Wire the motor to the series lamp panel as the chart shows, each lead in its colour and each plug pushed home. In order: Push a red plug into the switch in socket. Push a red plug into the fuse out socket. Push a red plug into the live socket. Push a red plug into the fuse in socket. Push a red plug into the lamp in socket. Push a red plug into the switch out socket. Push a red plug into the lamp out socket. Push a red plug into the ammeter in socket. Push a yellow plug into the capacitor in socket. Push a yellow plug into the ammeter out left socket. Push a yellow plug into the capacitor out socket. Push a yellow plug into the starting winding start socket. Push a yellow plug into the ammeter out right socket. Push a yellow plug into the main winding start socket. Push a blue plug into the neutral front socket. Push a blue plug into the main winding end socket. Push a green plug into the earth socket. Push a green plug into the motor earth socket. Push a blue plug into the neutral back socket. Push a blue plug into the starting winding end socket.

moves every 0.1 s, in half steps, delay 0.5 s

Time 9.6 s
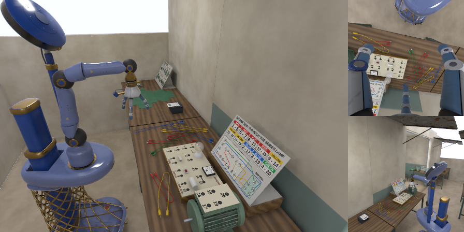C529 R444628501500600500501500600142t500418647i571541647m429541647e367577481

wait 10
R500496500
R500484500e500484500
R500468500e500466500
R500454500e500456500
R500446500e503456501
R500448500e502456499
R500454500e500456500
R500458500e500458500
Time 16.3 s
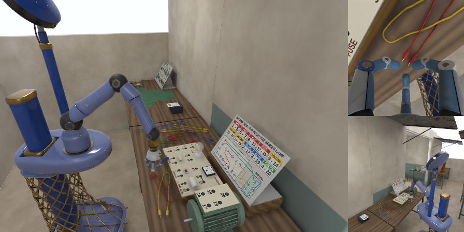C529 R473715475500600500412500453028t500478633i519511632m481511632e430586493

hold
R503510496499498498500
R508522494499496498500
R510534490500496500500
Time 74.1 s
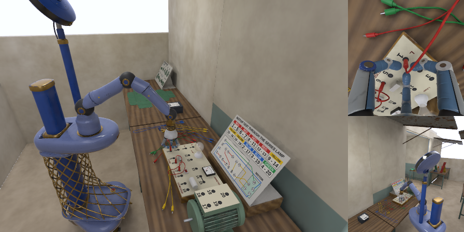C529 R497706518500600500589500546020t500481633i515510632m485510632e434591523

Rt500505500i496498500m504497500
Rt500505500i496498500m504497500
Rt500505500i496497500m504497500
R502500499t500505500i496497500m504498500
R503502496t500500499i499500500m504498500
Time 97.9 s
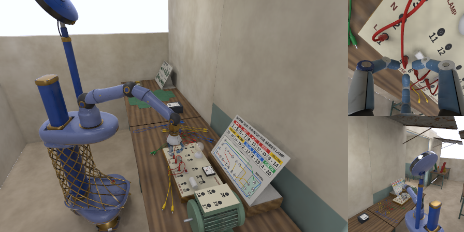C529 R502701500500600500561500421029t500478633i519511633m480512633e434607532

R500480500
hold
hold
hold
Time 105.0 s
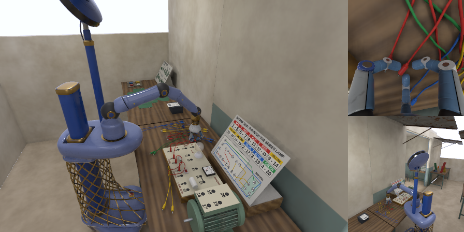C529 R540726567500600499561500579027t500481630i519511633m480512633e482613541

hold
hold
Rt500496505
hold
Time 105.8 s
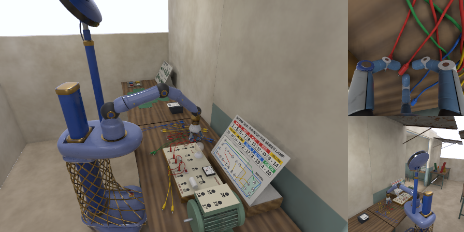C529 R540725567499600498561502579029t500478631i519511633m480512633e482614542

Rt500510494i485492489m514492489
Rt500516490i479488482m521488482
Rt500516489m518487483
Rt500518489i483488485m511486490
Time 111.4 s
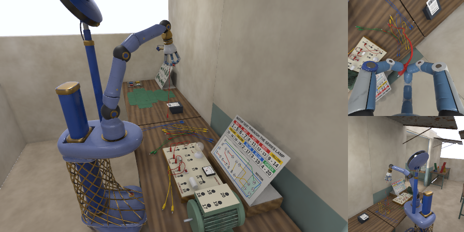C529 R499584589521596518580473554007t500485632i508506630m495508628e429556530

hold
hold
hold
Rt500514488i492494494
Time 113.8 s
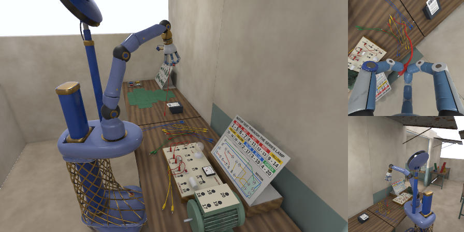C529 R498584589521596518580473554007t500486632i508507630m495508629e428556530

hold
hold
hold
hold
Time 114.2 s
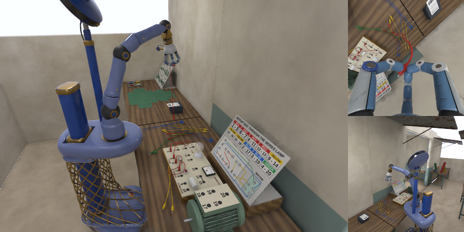C529 R498584589521596518580473554007t500486632i508507630m495508629e428556530

hold
hold
hold
hold
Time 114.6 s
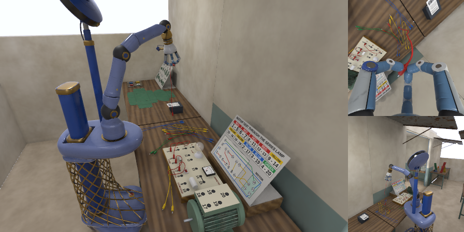C529 R498584589521596518580473554007t500486632i508507630m495508629e428556530

hold
hold
hold
hold
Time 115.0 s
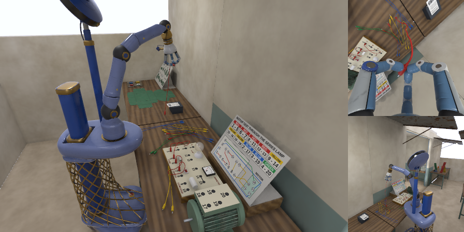C529 R498584589521596518580473554007t500486632i508507630m495508629e428556530

hold
Rt500514487i494494496
hold
hold
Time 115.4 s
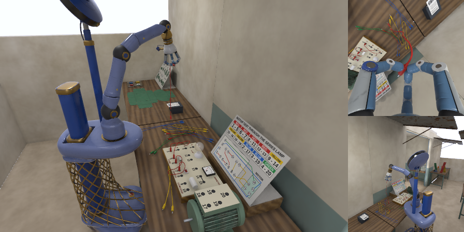C529 R498584589521596518580473554007t500486632i508507630m495508629e428556530

hold
hold
hold
Rt500512489m503489494
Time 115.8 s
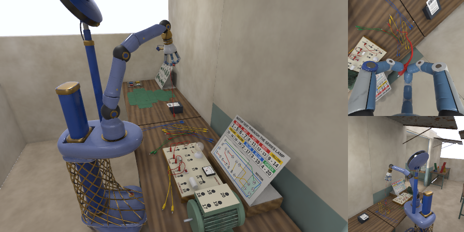C529 R498584589521596518580473554007t500486632i508507631m495509629e428556530

hold
hold
hold
hold
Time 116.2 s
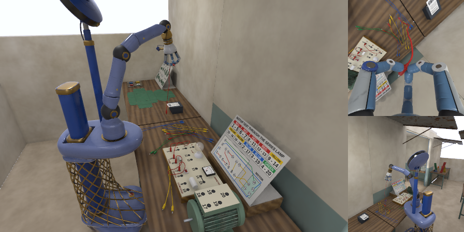C529 R498584589521596518580473554008t500486631i508508631m495509629e428556530

hold
hold
hold
hold
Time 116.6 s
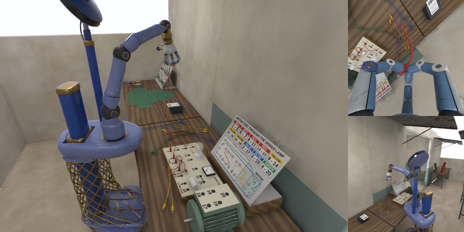C529 R498584589521596518580473554008t500486631i508508631m495509629e428556530

hold
hold
Rt500512491i495493496
hold
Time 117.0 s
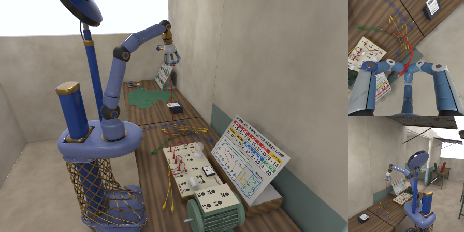C529 R498584589521596518580473554008t500486631i508508631m495509629e428556530

hold
hold
hold
Rt500512490m503489494
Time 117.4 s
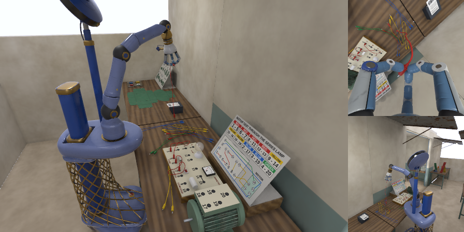C529 R498584589521596518580473554008t500486631i508508631m495509629e428556530

hold
hold
Rm504489493
hold
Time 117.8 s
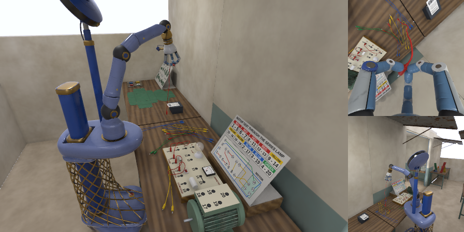C529 R498584589521596518580473554008t500486631i508507631m495509629e428556530

hold
hold
hold
hold
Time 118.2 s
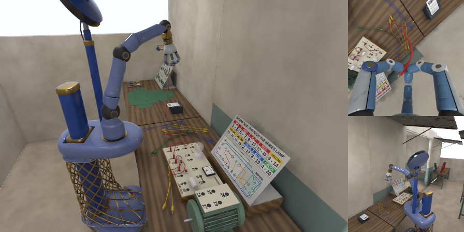C529 R498584589521596518580473554008t500486631i508507631m495509629e428556530

hold
hold
hold
hold
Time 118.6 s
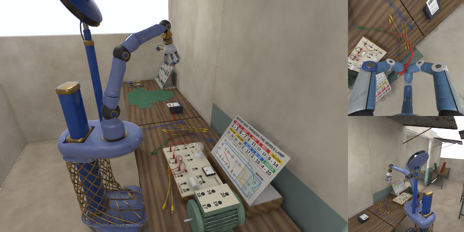C529 R498584589521596518580473554008t500486631i508507631m495509629e428556530

hold
hold
hold
hold
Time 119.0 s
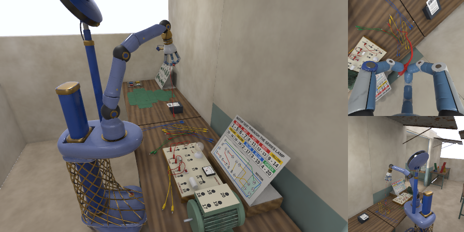C529 R498584589521596518580473554008t500486631i508507631m495509629e428556530

hold
Rt500512491i495493495m504488492
hold
hold
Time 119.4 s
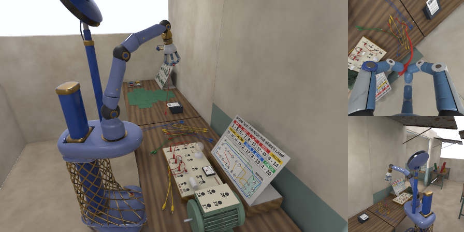C529 R498584589521596518580473554008t500486631i508507631m495509629e428556530

hold
hold
Rt500513489i494494496
Rm505489493
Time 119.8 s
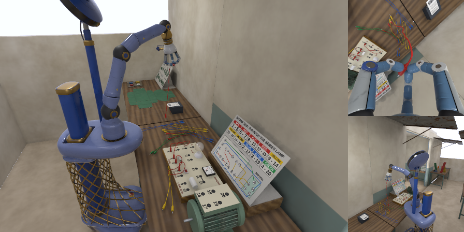C529 R498584589521596518580473554007t500486631i508507631m495509629e428556530

hold
hold
hold
hold
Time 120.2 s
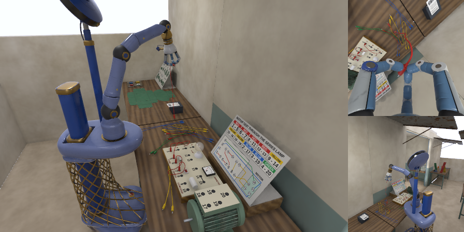C529 R498584589521596518580473554007t500485632i508506631m495508629e428556530

hold
hold
hold
hold
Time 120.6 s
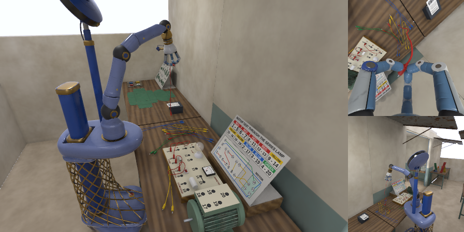C529 R498584589521596518580473554007t500485632i508506631m495508629e428556530

hold
hold
hold
hold
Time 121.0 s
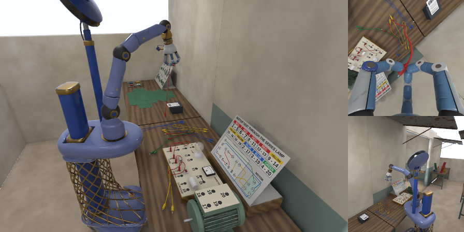C529 R498584589521596518580473554007t500485632i508506631m495508629e428556530

hold
hold
hold
hold
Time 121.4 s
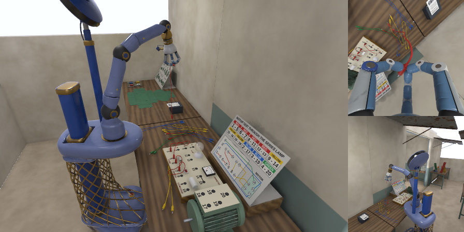C529 R498584589521596518580473554007t500485632i508506631m495508629e428556530

hold
hold
hold
hold
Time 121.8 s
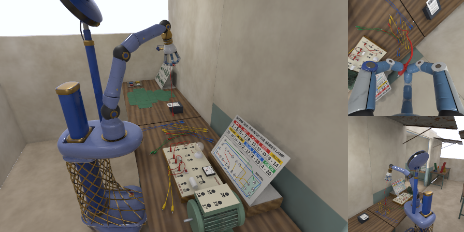C529 R498584589521596518580473554007t500485632i508506631m495508629e428556530

hold
hold
Rt500514488i495494497m504489493
hold
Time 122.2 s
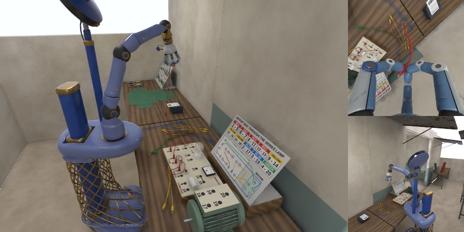C529 R498584589521596518580473554007t500485632i508506631m495508629e428556530

hold
hold
hold
hold
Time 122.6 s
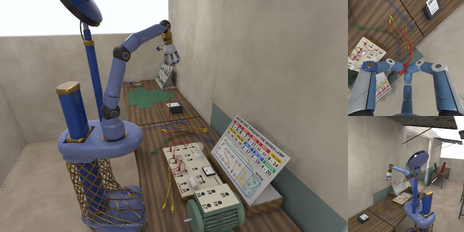C529 R498584589521596518580473554007t500485632i508506631m495508629e428556530

hold
hold
hold
hold
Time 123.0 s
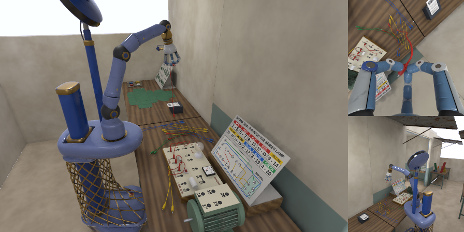C529 R498584589521596518580473554007t500485632i508506631m495508629e428556530

Rt500513488i496495497m503489494
hold
hold
hold
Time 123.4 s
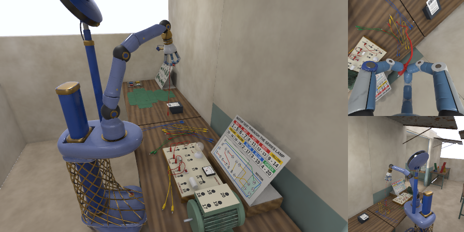C529 R498584589521596518580473554007t500485632i508506631m495508629e428556530

hold
hold
hold
hold
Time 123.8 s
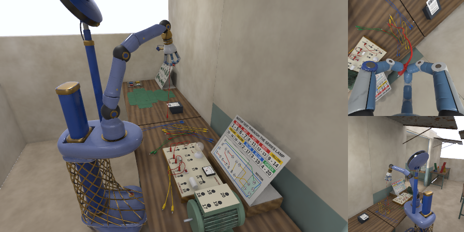C529 R498584589521596518580473554007t500485632i508506631m495508629e428556530

hold
hold
hold
hold
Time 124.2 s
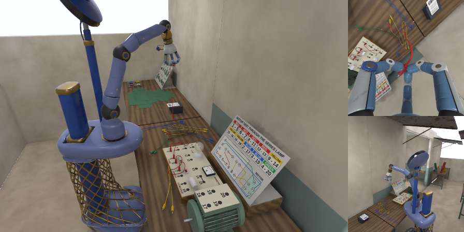C529 R498584589521596518580473554007t500485632i508506631m495508629e428556530

hold
hold
hold
hold
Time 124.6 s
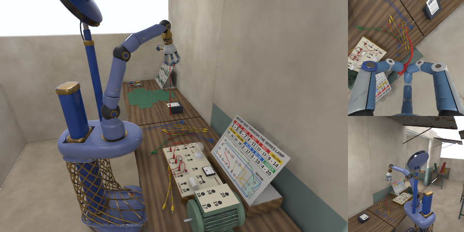C529 R498584589521596518580473554007t500485632i508506631m495508629e428556530

hold
hold
hold
hold
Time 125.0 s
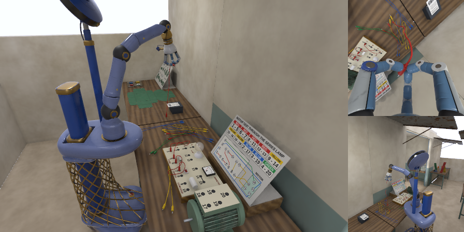C529 R498584589521596518580473554007t500485632i508506631m495508629e428556530

hold
hold
hold
hold
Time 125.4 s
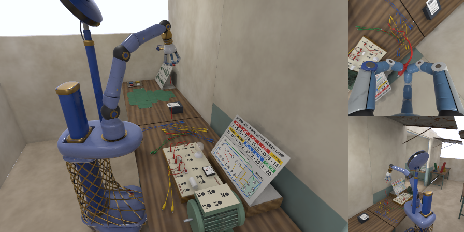C529 R498584589521596518580473554007t500485632i508506631m495508629e428556530

hold
hold
hold
hold
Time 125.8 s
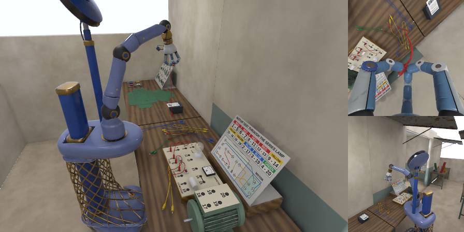C529 R498584589521596518580473554007t500485632i508506631m495508629e428556530

hold
hold
hold
hold
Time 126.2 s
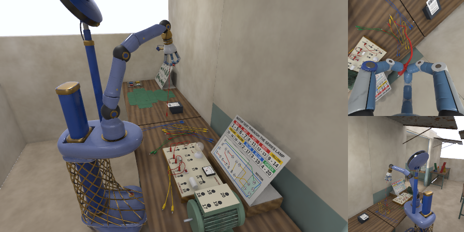C529 R498584589521596518580473554007t500485632i508506631m495508629e428556530

hold
hold
hold
hold
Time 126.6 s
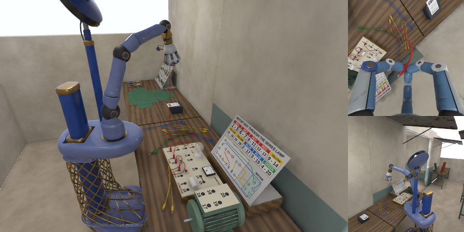C529 R498584589521596518580473554007t500485632i508506631m495508629e428556530

hold
hold
hold
hold
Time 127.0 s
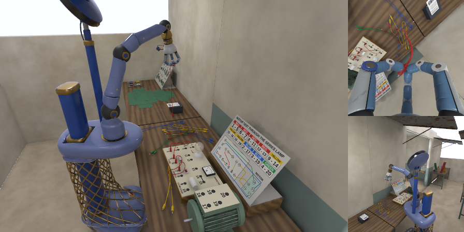C529 R498584589521596518580473554007t500485632i508506631m495508629e428556530

Rt500514488i497495498m504489494
hold
hold
hold
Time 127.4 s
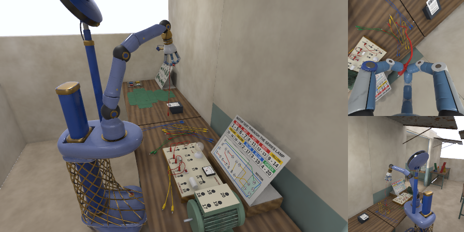C529 R498584589521596518580473554007t500485632i508506631m495508629e428556530

hold
hold
hold
hold
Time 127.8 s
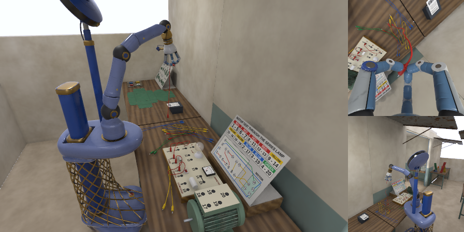C529 R498584589521596518580473554007t500485632i508506631m495508629e428556530

hold
hold
hold
hold
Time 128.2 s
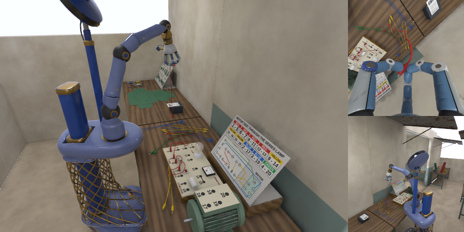C529 R498584589521596518580473554007t500485632i508506631m495508629e428556530

hold
hold
hold
hold
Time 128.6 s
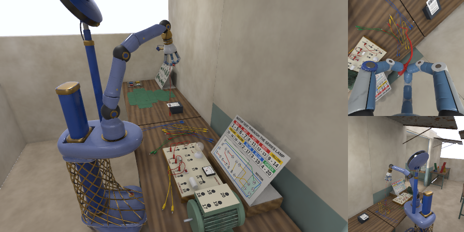C529 R498584589521596518580473554007t500485632i508506631m495508629e428556530

hold
hold
hold
R503500496
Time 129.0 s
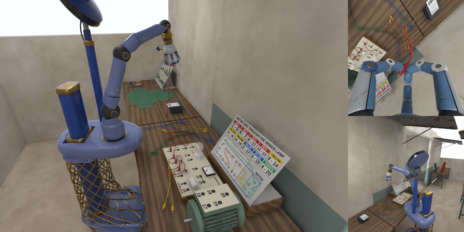C529 R498584589521596518580473554007t500485632i508506631m495508629e428556530

R506502490500502500500
R512506480498502501500
R517508473498504501500t500513489i498495499m503489494
R524510464497506504500
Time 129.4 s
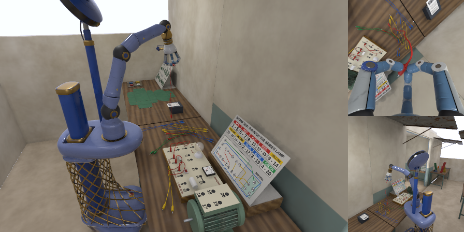C529 R498584589521596518580473554007t500485632i508506631m495508629e428556530

R528512455497506504500
R534516448496506502500
R537520442495508503500
R540528438494510506500
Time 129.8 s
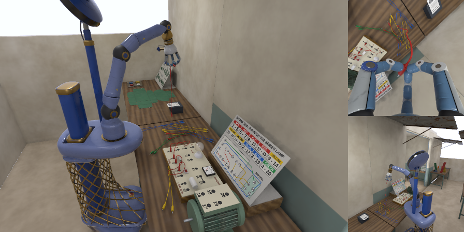C529 R500585587521596517580473553007t500485632i508506631m495508629e429556529

R542538439495512507500
R542546439494512510500
R540548438494512510500
R540548440494512510500
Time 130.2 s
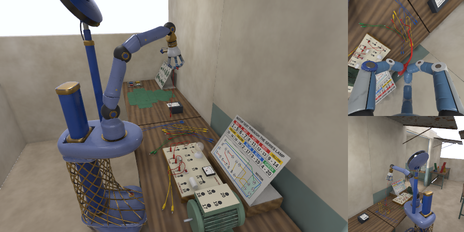C529 R506588578520597514583476550007t500485632i508506631m495508629e430556527

R538546444494512510500
R533544451493510508500
R526542459495508507500
R519540467495508507500
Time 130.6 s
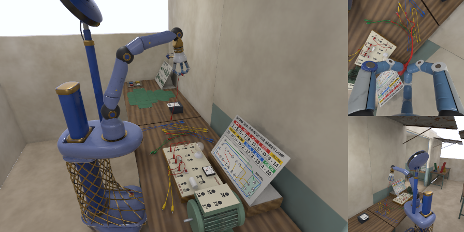C529 R516597563514599508589484543007t500485632i508506631m495508629e436558526

R516538475498508508500
R510536485498506508500
R505530493497504506500
R501524497497502504500
